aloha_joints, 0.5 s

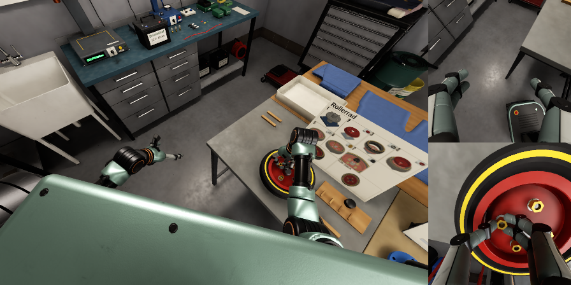R joints 13 -2 88 -2 -100 108, 487 -224 88, 0 0 -100, -30 -95 0, 8, tips 0 -12 145, 12 15 146, -12 12 146. L joints -31 35 127 21 -53 103, 402 300 151, 60 -11 -79, -18 -98 0, 107, tips 0 63 145, 12 -61 147, -12 -62 147. Torso joints 931. Base. Camera 118 17 797, 50 12 -86, 23 -97 0
[-0.549, 0.607, 2.219, 0.375, -0.926, 1.790, 0.85, 0.000, 0.063, 0.145, 0.012, -0.061, 0.147, -0.012, -0.062, 0.147, 0.223, -0.034, 1.532, -0.030, -1.753, 1.877, 0.06, 0.000, -0.012, 0.145, 0.012, 0.015, 0.146, -0.012, 0.012, 0.146, 0.931, 0.000, 0.000, 0.000]

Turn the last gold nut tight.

[-0.550, 0.606, 2.219, 0.375, -0.926, 1.790, 0.85, 0.000, 0.063, 0.145, 0.012, -0.061, 0.147, -0.012, -0.062, 0.146, 0.229, -0.031, 1.525, -0.028, -1.752, 2.512, 0.00, 0.000, -0.002, 0.141, 0.012, 0.008, 0.144, -0.012, 0.005, 0.143, 0.931, 0.000, 0.000, 0.000]
